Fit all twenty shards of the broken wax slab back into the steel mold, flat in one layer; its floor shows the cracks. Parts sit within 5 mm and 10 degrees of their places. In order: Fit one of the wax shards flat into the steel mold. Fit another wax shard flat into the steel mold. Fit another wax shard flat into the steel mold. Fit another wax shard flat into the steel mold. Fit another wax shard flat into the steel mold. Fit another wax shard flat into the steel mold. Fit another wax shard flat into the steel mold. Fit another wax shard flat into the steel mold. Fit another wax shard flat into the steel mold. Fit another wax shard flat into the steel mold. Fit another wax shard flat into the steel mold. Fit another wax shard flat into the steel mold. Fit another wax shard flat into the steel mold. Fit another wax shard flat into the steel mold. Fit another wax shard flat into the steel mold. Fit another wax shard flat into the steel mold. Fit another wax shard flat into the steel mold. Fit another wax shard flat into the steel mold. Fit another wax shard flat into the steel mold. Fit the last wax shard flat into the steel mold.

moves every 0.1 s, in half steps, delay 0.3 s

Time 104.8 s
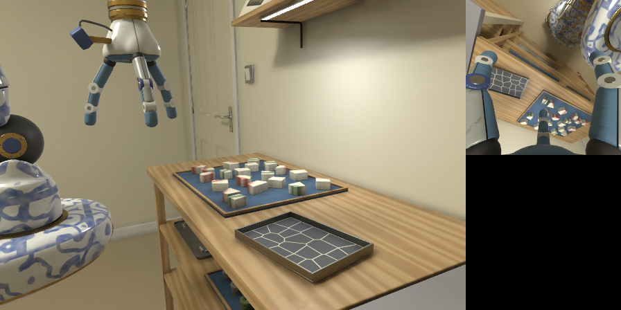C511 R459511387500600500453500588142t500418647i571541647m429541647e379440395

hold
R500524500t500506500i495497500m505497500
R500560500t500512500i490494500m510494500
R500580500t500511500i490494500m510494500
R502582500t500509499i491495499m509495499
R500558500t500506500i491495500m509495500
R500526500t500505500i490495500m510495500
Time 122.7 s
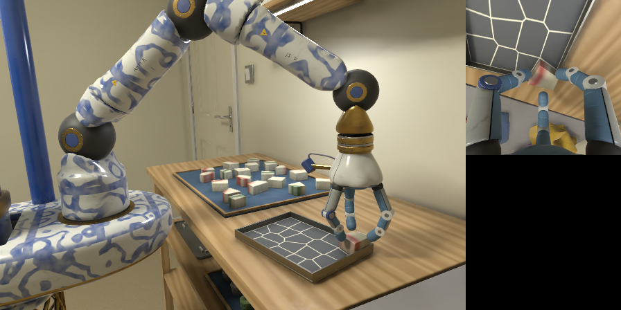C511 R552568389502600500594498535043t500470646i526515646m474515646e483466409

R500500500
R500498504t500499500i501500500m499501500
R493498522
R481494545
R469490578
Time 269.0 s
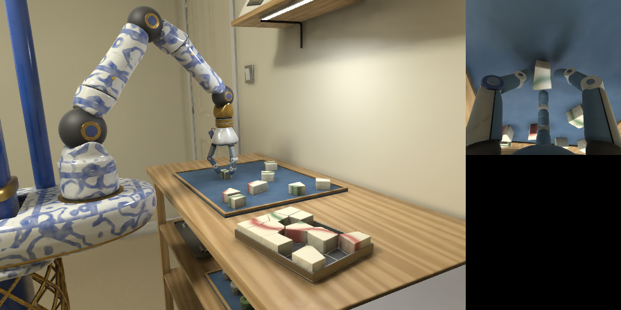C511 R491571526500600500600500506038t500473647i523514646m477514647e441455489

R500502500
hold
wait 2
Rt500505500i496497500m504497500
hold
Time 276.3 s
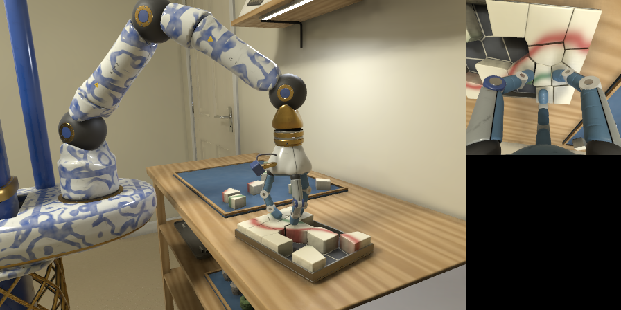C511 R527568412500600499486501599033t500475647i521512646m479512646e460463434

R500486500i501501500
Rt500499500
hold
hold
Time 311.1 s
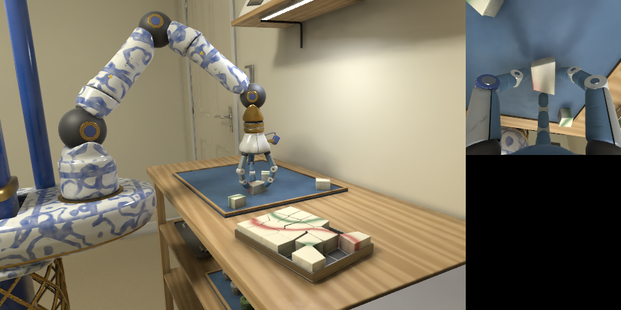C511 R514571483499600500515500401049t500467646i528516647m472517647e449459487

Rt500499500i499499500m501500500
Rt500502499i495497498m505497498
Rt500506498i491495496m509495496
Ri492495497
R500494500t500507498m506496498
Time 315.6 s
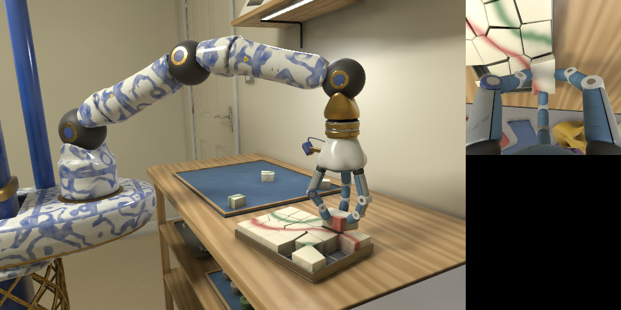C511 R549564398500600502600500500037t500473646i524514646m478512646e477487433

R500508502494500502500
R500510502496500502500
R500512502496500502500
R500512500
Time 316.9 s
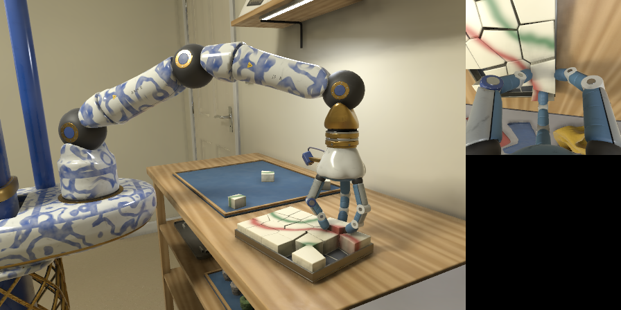C511 R548569398498600496600502500037t500473646i524514646m478512646e479488436

Rt500498500i501501500m498501500
Rt500498500i501501500
Rm497502500
Ri501501500m497502500
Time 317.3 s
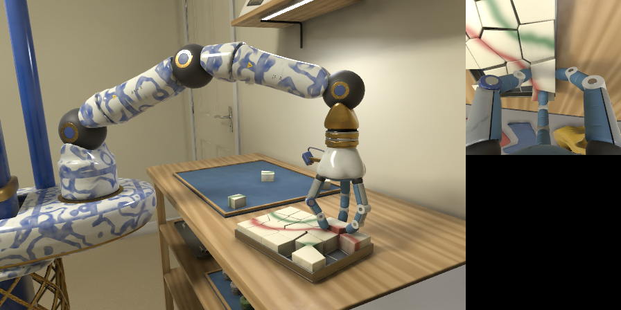C511 R548569398498600496600502500041t500471646i526515646m477513646e479488436

Rt500499500
R500496500i501500500
R500490500i501500500
R500484500
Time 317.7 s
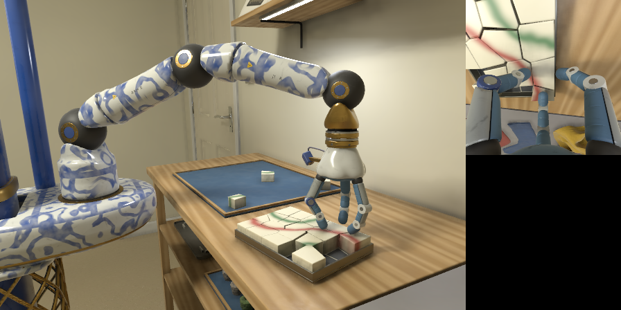C511 R548569398498600496600502500045t500469646i527516647m474515646e479488436

R500480500
R500486500
hold
R498498500
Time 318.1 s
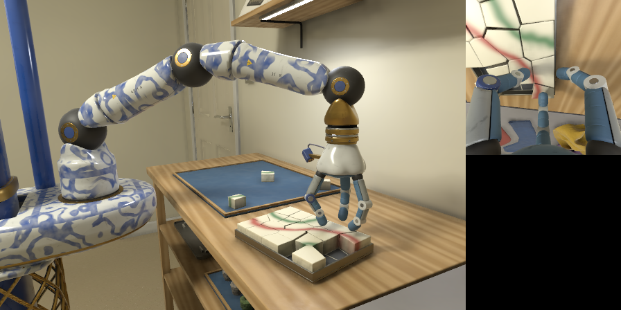C511 R548566398498600496600502500047t500468646i527516647m473515646e478488436

hold
hold
R463490484516496507500t500497500i503502500m497502500
R424484465531492514500t500491500i508505500m492505500
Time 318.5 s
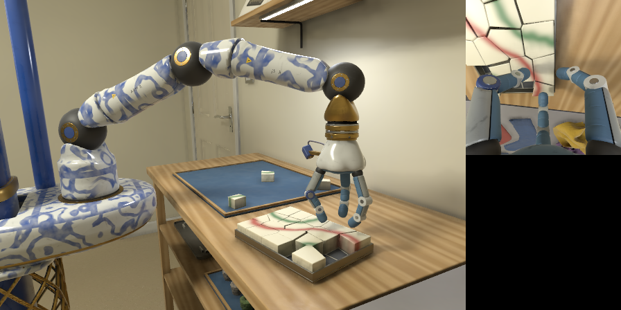C511 R548565398498600496600502500047t500468646i527516647m473515646e478487436

R407488454537490516500t500487500i511506500m489507500
R416500463535490514500
R449504481521494509500i505503500
hold
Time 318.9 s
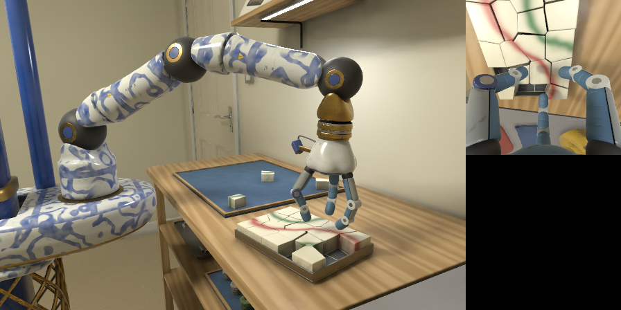C511 R541563395493600506600507503054t500465646i530518647m470517646e476485431

R496500500502498502500
hold
hold
R502508500
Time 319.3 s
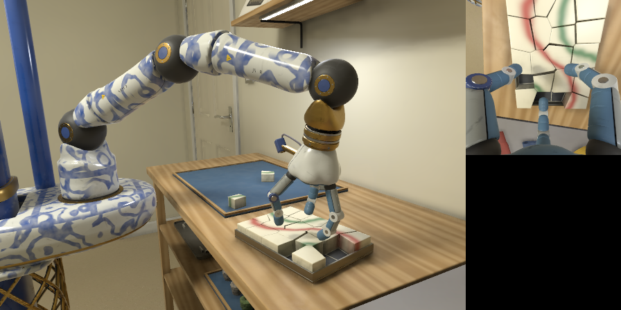C511 R530563391486597521599512509073t500455646i539522647m462522646e472485423

R502518498502500500500
R502526498
R500526498
R498518504
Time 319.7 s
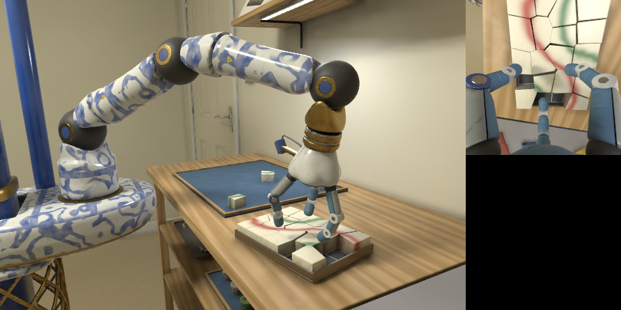C511 R530564390486597521599513510073t500455646i539522647m462522646e473486422

R498508506
R496500506
R496498506
hold
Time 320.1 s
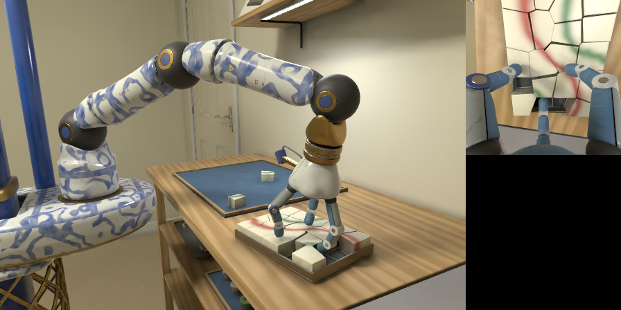C511 R529569390486596522599512510073t500455646i539522647m462523646e473489421

hold
R502498498
R502494496
R500484498
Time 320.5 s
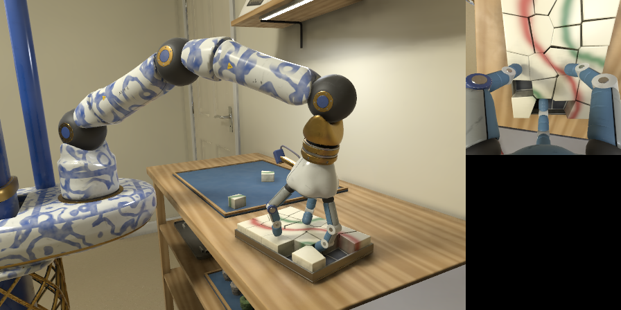C511 R529569391486596522599512510073t500455646i539522647m462523646e473487422

R500474500
R500474500
R500482500
R500490500
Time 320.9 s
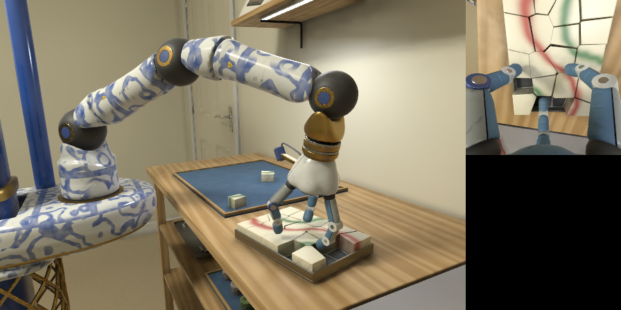C511 R529567391486596522599512510073t500455646i539522647m462523646e473487422

hold
hold
hold
R491500517496514502500t500505500i495497500m504497500
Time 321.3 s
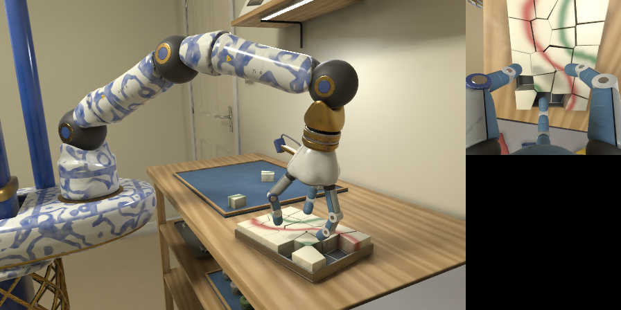C511 R529563391486596522599512510073t500455646i539522647m462523646e472486422

R482498541492528504500t500511500i490494500m509494500
R468492570486546505500t500512500i490494500m510494500
R457490592484560505500t500511500i490494500m510494500
R450492603482568505500t500502500i496498499m503498500e458414600
R448496607484572505500t500505499i492495498m508496498e454426599
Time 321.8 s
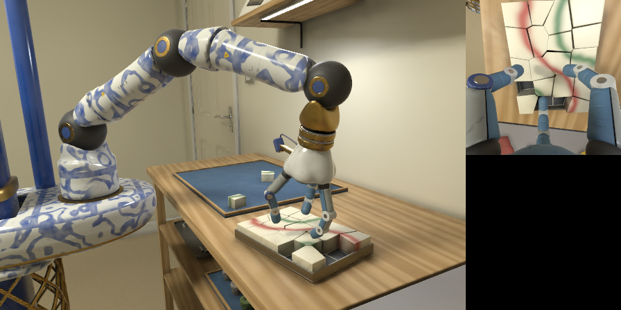C511 R527563395487597521599514500064t500460646i535520647m465520646e471480426

R447498611484574505500t500503500i498499500m503499500
R447498611484574503500i497498499m503498499
R449500611486574501500t500500501i501501501m499500501
R450504607486574499500t500501500i498499500m502499500
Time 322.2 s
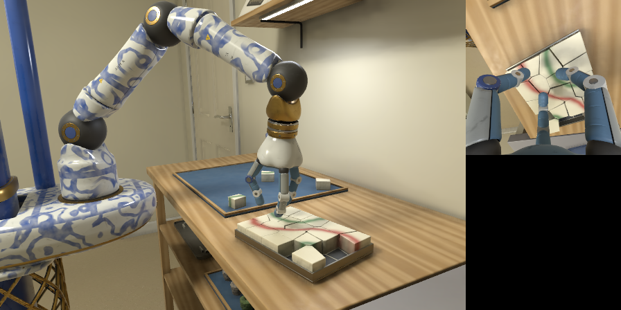C511 R518562415492599514587514453044t500469646i525515646m474515646e462462446

R452510605488572499500t500500501i501501501m499501501
R454516599490566497500t500500501
R465516576492552498500t500499500
R477512549496536500500
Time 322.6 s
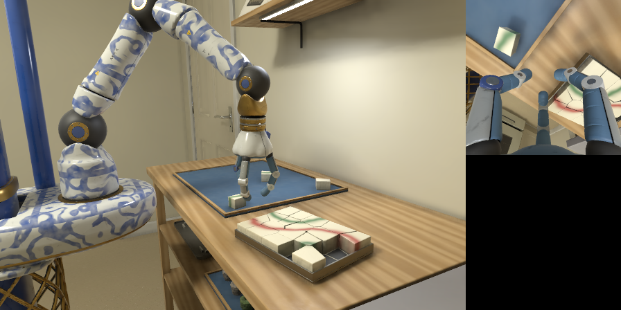C511 R507563437497600505551506414039t500472646i524514646m476514646e450452462

R489506523498518500500t500500499
hold
hold
R500500500
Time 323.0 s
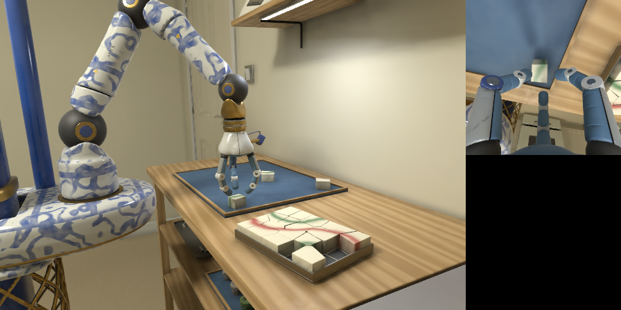C511 R499566453499600500515500401041t500471647i524514647m475514647e442449472

hold
hold
R500506500
R500512498
R500522498
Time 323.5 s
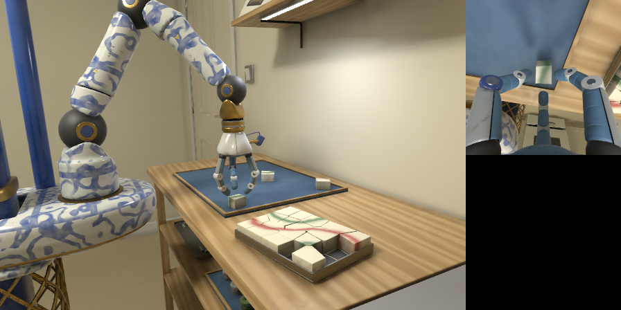C511 R499566454499600499513499401041t500472646i524514647m475514647e441448472

R500526498
R500518500
R500506500
hold
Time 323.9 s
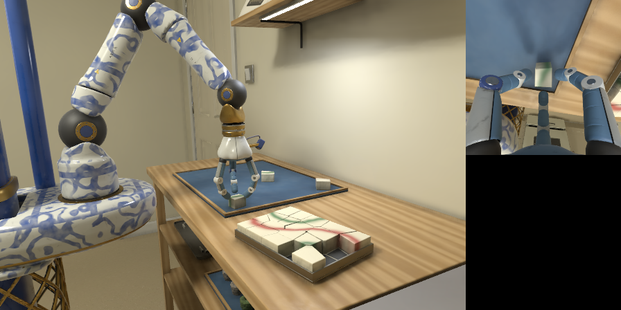C511 R499569454499600499513500401041t500472646i524514647m475514647e443449473

R500500500
Rt500502500i498499500m502499500
Rt500504500i496497500m504497500
Ri496497500
Rt500504500i496497500m504497500
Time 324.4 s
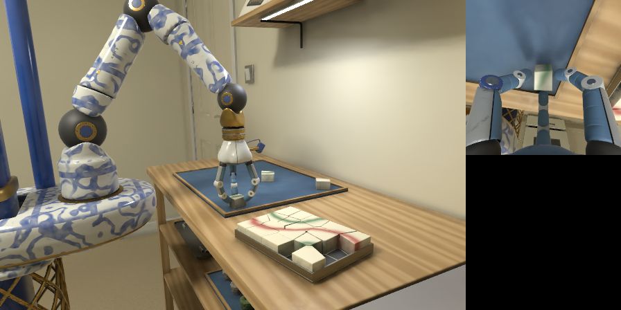C511 R499571454499600499513500401041t500472646i524514647m475514647e444450473

Rt500504500i495498500m504498500
Rt500501500i498499499m502499499
Rt500503498i494496497m506497497
Rt500505498i492495496m508496496
R500498500t500507498
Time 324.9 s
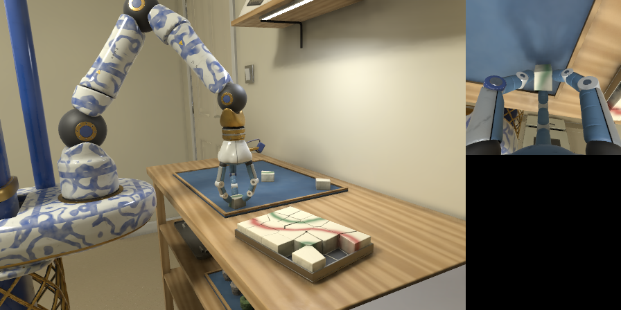C511 R499571454499600499513500401032t500476647i520512647m479512647e444450473

R500488500i493495497
R500476500
R500458500i493494497m506496498
R500448496t500506497
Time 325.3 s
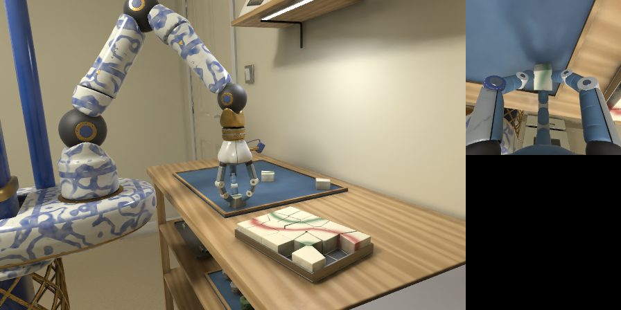C511 R499571454499600499513500401029t500476646i519511646m481511646e444450473

R505458478
R515472455i493493497
R525474423
R532472398
